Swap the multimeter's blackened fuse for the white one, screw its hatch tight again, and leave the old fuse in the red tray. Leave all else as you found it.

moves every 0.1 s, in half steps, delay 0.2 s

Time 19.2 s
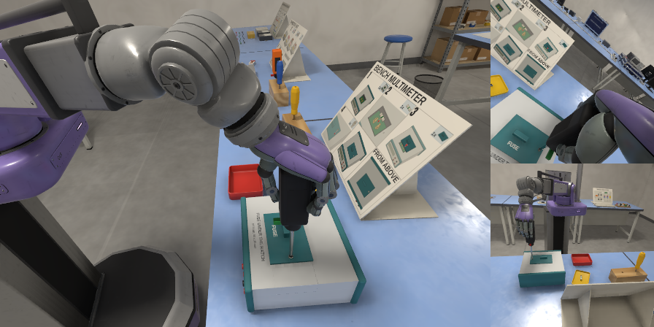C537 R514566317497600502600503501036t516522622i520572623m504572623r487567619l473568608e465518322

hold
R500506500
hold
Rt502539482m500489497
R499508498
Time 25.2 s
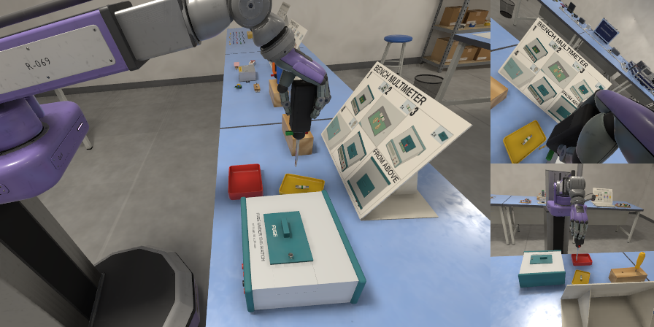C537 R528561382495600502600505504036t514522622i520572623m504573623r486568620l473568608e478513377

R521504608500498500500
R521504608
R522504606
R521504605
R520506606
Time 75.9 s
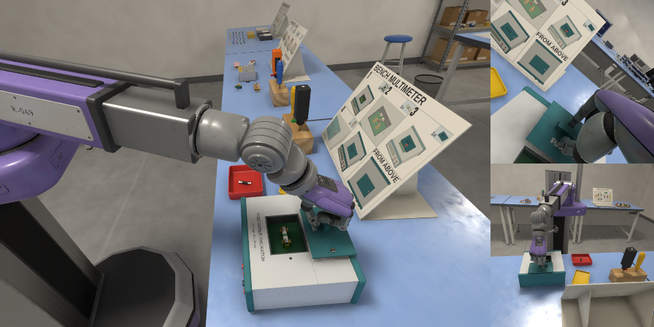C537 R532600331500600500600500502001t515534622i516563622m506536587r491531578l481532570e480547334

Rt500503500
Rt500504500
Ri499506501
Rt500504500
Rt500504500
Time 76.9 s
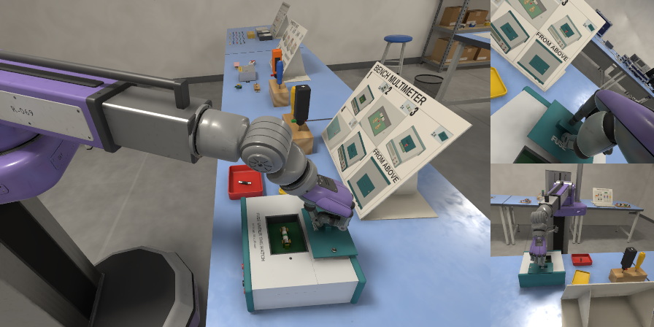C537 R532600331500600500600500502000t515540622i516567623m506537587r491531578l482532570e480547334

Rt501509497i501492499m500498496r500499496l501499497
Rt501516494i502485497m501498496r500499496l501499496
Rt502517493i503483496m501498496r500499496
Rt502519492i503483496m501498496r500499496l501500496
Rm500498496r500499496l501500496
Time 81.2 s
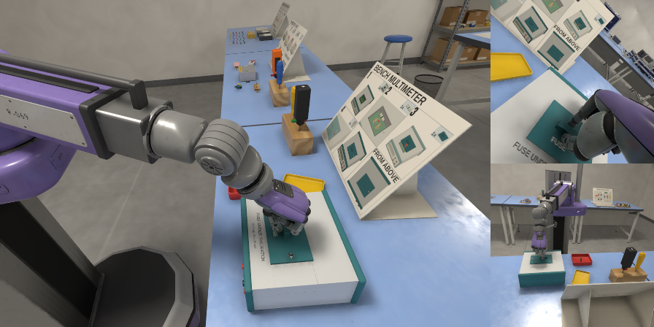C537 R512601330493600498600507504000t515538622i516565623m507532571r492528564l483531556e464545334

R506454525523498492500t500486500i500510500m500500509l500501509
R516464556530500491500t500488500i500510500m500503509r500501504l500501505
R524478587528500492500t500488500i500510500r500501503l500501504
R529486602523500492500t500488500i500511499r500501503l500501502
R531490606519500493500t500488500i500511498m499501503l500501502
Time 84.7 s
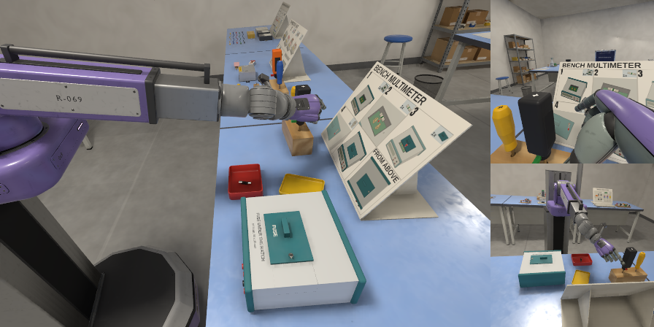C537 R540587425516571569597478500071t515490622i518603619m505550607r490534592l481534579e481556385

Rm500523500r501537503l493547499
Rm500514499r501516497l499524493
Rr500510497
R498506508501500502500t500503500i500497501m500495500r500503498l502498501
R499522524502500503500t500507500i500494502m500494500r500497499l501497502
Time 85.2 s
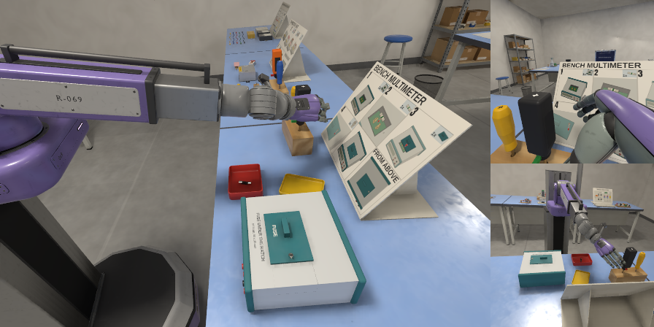C537 R540587425516571569597478500093t515490622i521603619m504603623r488600621l471600600e481555385

R501536542500500504500t500510500i500491503r500491500
R499544550t500504500m500495500r500496500l500496502
R496544550499498503500t500504499m500495500r500496500
R497536540t500502500i500497501m500499500
R498524527t500503500i500499500m500498500
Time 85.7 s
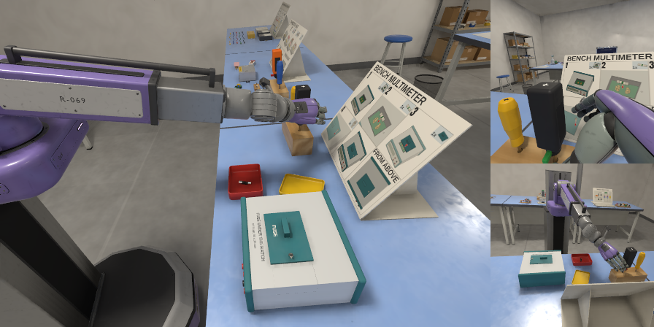C537 R540595434514571569598480500082t515498622i521595622m504596623r488596620l472596602e482562393

Rm500499500
R498500501
hold
hold
Rt500503500i500497501m500496500r500498500l500497501
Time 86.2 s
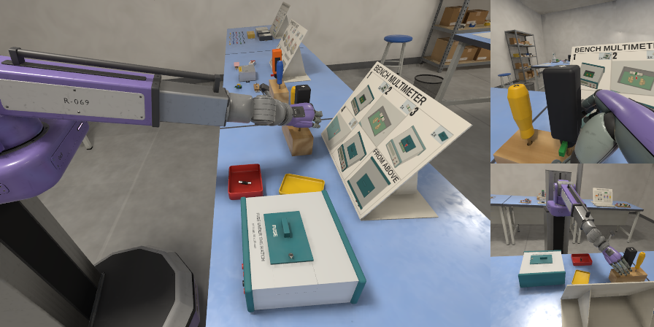C537 R540600439514571569598481501077t515502622i521593622m504594623r488594620l472594602e483565396

Rt500506500i500493501m500493500r500494500l500494502
Rt500509500i500490501m500490500r500491500l500492503
Rt500510500i500489500m500489500r500489500
Rt500509500i500489500m500489500r500490500l501494502
Rt500501500i501500500m500501500r500494500l501495501
Rt500509500i500498501m500501500
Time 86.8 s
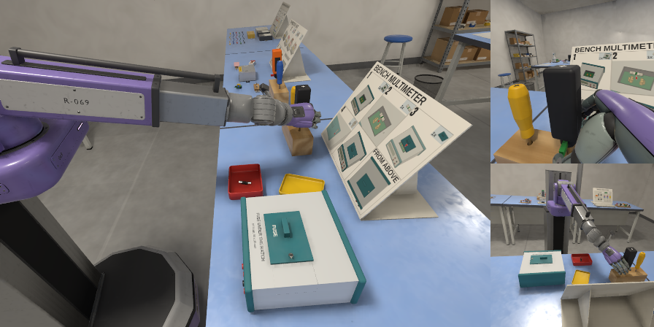C537 R540600439513571569598481501055t515510622i521580623m504580623r488582620l472585606e483565396

Rt501518497i500494500m500500499
Rt501521497i499489500m500496499
Rt501520496i500486498m500492499
Rt501520495i500486498m500488499r500496500l500496501
Ri500488498r500492500l500493501
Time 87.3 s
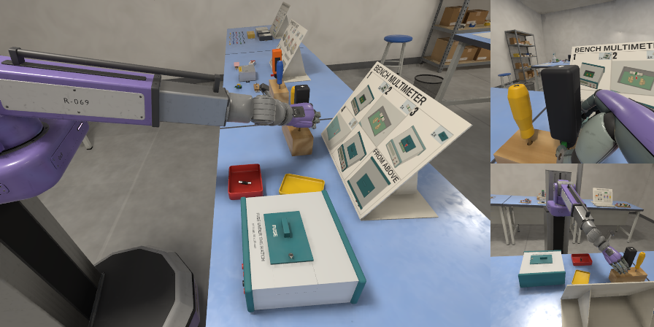C537 R540600439513571569598481501042t516519622i521575623m504579622r488580620l473581606e483565396

Rt501521494r500491500l500491501
Rt500517496i500491499m501496500r500495500l500495501
R500496500t500506499i500497500m500499500r500503500l500502500
Rt500499500i500501500m500501500r500507500l500506499
Rl500506499
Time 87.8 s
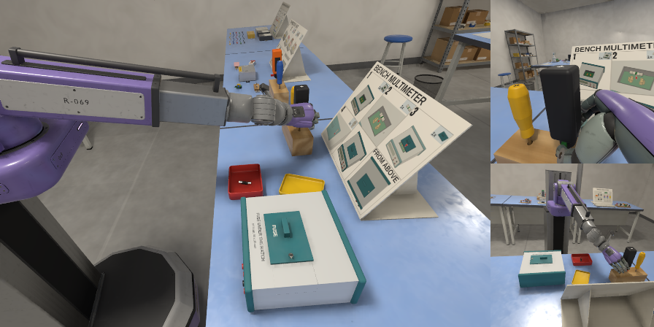C537 R540600439513571569598481501040t516519622i521574623m504574623r488572620l472574608e483565396

R500492500500500500500i500501500m500502500r500504500l500505499
R500478500490500504500t501500500i500501500m500502500r500503500
R500462500478498509500t501498500i500503500m500504500r500504500l500504499
R502442499463496516500t500494500i500507500m500507500r500505500l500505499
R504432500452498521500t499494500i500507500l500505499
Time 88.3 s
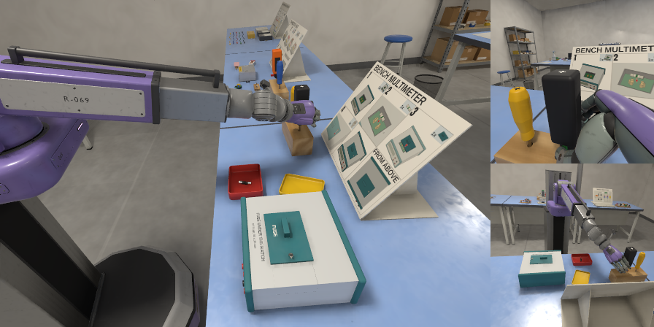C537 R540595439509578562599486503045t516516622i521577623m503577622r488581620l472582606e484559398

R504444502446500520500t499497500m501504500
R502466511443500515500l500501500
R500488514443500508500
R500496514448500500500l500499500
R498500511458500498500
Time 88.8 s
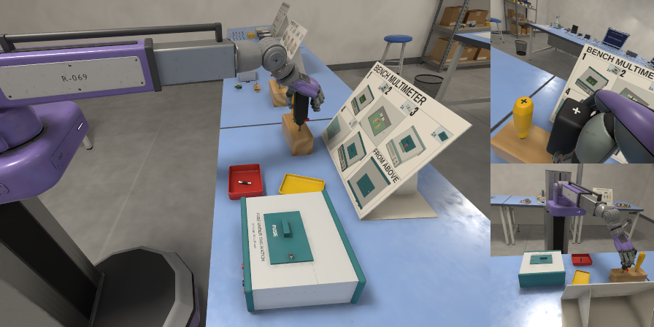C537 R540586440498598520600500506055t515512622i521583623m504582622r488584620l472586605e490537414

R496502509470498498500
R497504507483498499500
R498504504490500499500
hold
hold
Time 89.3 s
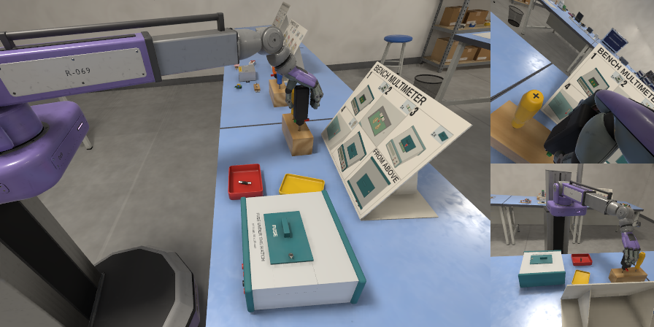C537 R540587441500600501600500506055t515512622i521583623m504582622r488584620l472585605e490536425

hold
R496498498500502500500t500503500i500497500m500497501r500497500l500503500
R493496500500504500500t500505500i500496500m500496501r500496500l500501500
R493496500500504500500i500496500m500496500
Ri500496500m500495500r500495500l500497501
Ri500496500m500495500r500495500l500496501
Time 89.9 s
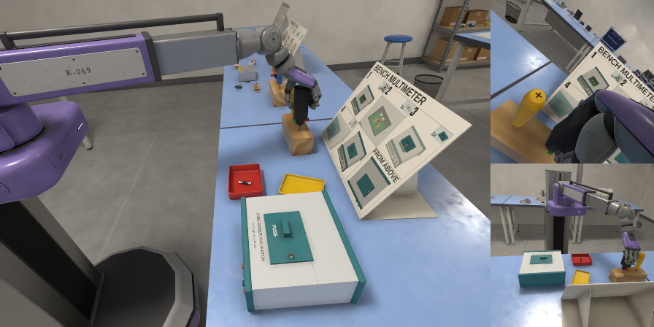C537 R539587441500600500600500504048t516516622i521579623m504579623r488580620l472586605e489536426

Ri500495500m500495500r500494500l500496501
Rt499501500i500494500m500495500r500494499l500496501
Rt499502500i500494500m500495500r500494499
Rt500503500i500494500m500499500r500494500l500497501
Rt500505499m500498499r500495500l500495501
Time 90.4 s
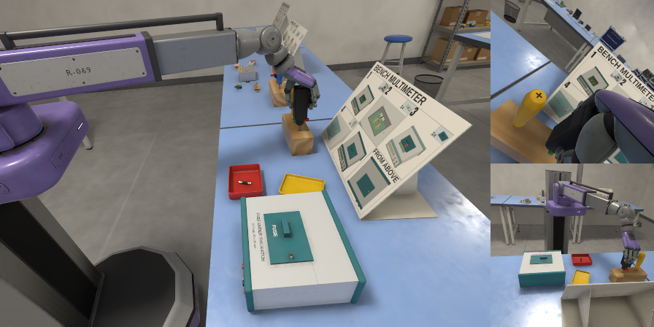C537 R539587441500600500600500504040t515517622i521572623m504573623r488572619l472581607e489536426

Rt502521495i499489498m500494498l500492501
Rt503534488i499481495m500490497l500490501
Rt504537485i499479494m500489496r500494499
Rt504538485i500476494m500486496l500495500
Rl500496500
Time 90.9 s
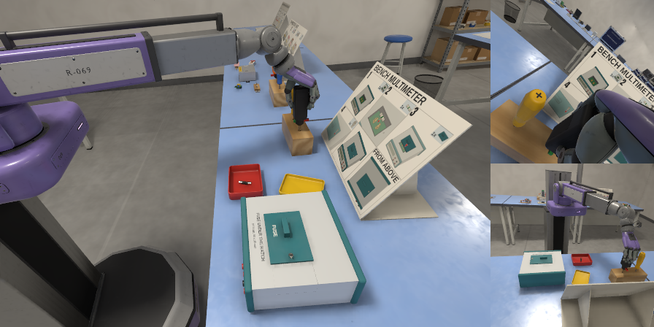C537 R539587441500600500600500504036t516520622i521571623m504572623r488568620l472570608e489536426

R499486498t503537485r500494498
R499468498
R499446498
R498430497
R498424497r501497499
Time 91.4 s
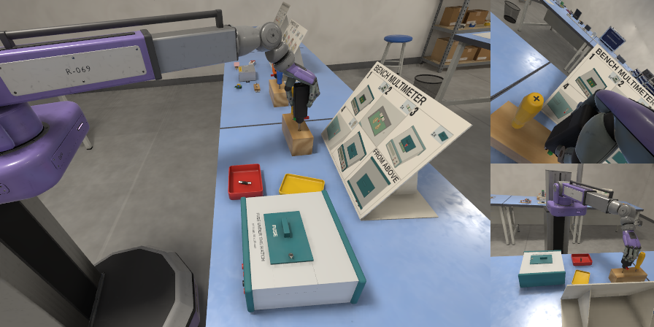C537 R539582441500600500600500504036t516520622i522571623m504571623r487566619l472566608e489532426

R499424498
R499434498
R499452498
R500468496
R498480497
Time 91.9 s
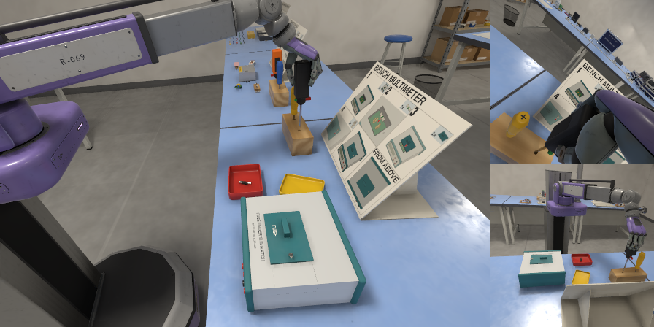C537 R539566441500600500600500504036t516520622i522571623m504571623r488567619l472566608e489518426

R499488498
R499492498
Rt502538484i498476493
hold
hold
R493494474500502500500
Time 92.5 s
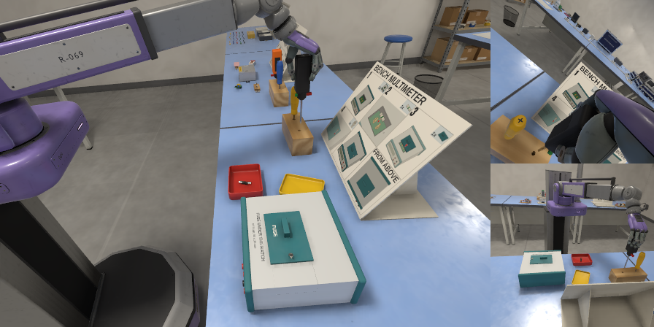C537 R540564441500600500600500504036t516520622i521571623m504571623r487567619l472566608e489516426

R487492446500504500500
R480488416502504499500
R478486398501506502500
R475486386501506502500
R476486383500506500500
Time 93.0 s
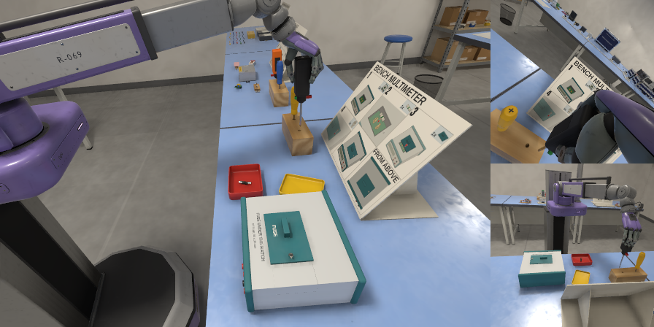C537 R537563429500600501600500501036t516520622i521571623m504571623r487567619l472566608e485515414

R474486384500508500500
R474484384499508503500t501538484
R474486384499506503500
R474486384498506501500
R474486384500508500500
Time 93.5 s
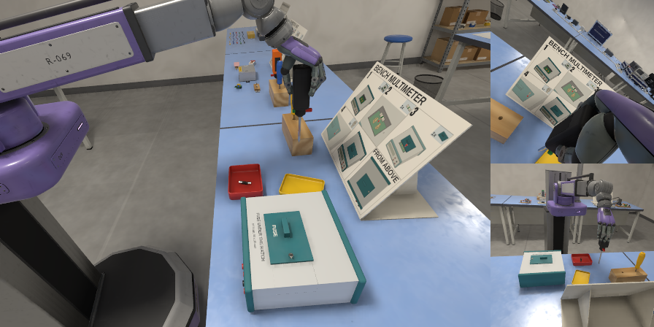C537 R530560398499600502600501495036t515520622i521571623m504571623r487567619l472566608e478513390

R475486386500508500500
R475486386498506501500
R475486386498506501500
R474486384500506500500
R476486383500508500500
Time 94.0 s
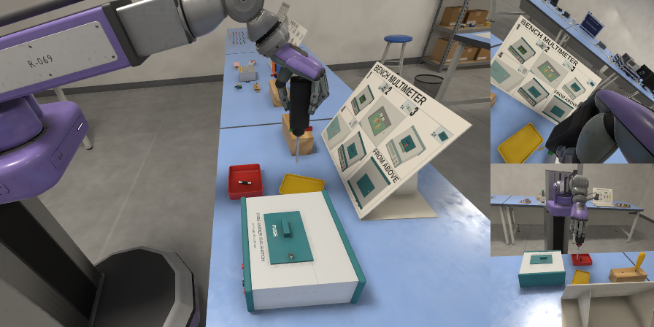C537 R524557369499600502599502489036t515520622i521571623m504571623r487567619l472566608e472511367

R474488384
R475490386499506503500
R476494383499506503500
R478498386498506501500
R479508392498508501500
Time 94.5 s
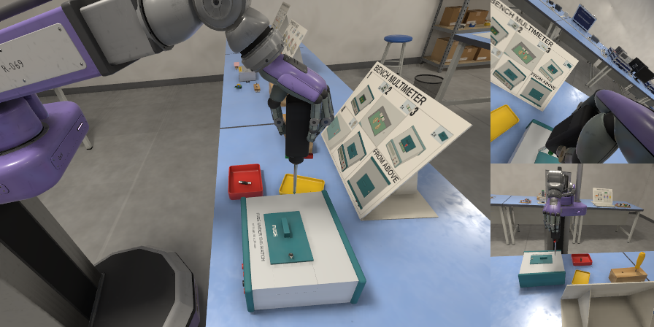C537 R519555342498600503599502484036t515520622i521571623m504571623r487567619l472566608e467509344

R483516402498508501500
R489520427500508500500
R494520454500506500500
R497514476
R500508488
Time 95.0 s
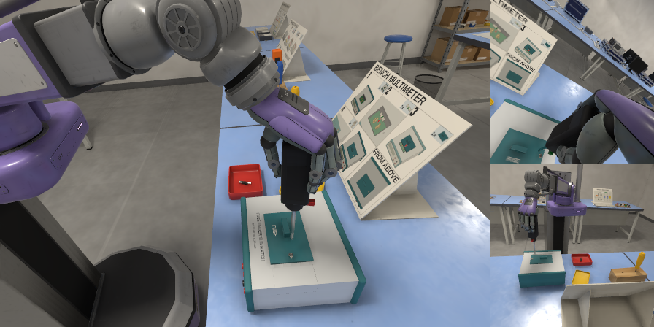C537 R515560317498600503597503478036t515520622i521571623m504571623r487567619l472566608e465513328

R500502496
hold
hold
hold
hold
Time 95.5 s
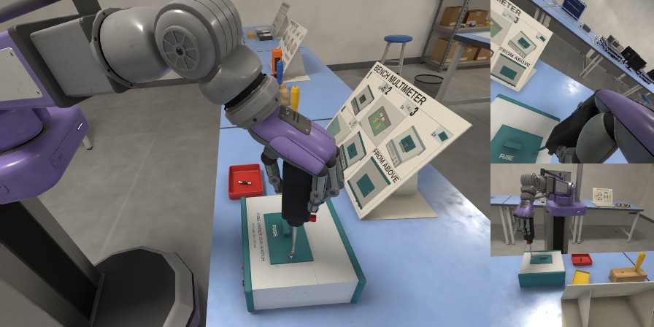C537 R515562316498600503597503477036t515520622i521571623m504571623r487567619l472566608e465514326

hold
R498496501
hold
hold
R498496501
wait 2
R498498501
R497502502500502500500
R495506503
R495506503
R497504502
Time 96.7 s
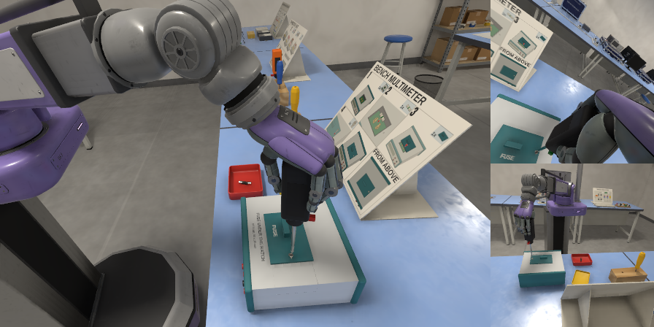C537 R515562316498600503597503477036t515520622i521571623m504571623r487567619l472566608e465515327

R498504501
R497504499
R497504499
R497502499
R498496501
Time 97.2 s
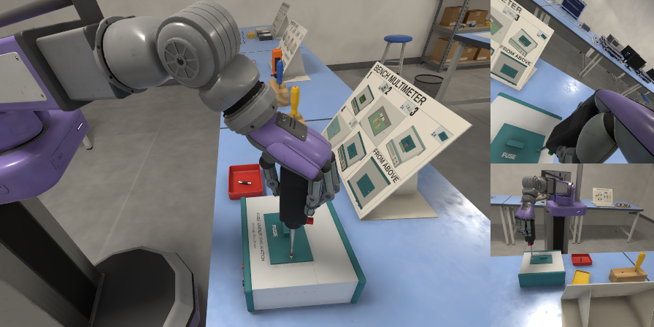C537 R514564317498600503597503477036t515520622i521571623m504571623r487567619l472566608e464516327

hold
hold
hold
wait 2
R500498500
R500502500
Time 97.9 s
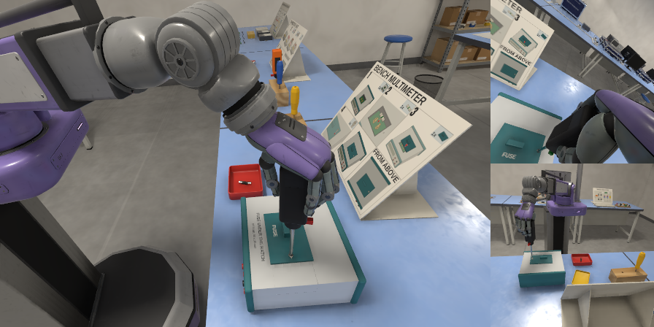C537 R514564317498600503597503477036t515520622i521571623m504571623r487567619l472566608e464516328

R498504501
R497508499498502501500
hold
hold
hold
hold
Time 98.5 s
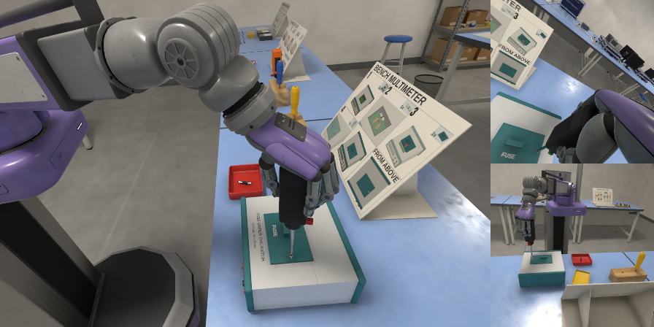C537 R514564317498600502597503476036t514520622i521570623m504571623r487567619l472566608e465517328

R500506500501502502500
Rt503538484r501497500
R498508501
R498508501
hold
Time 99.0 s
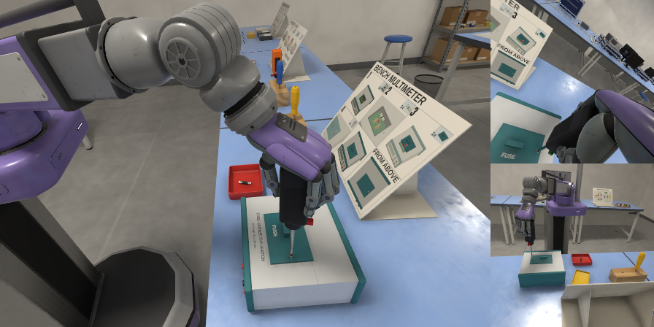C537 R515564317497600502597503475036t514520622i521570623m504571623r488567619l472566608e465517328

R500506500500502500500r501495499
hold
R498508501
hold
hold
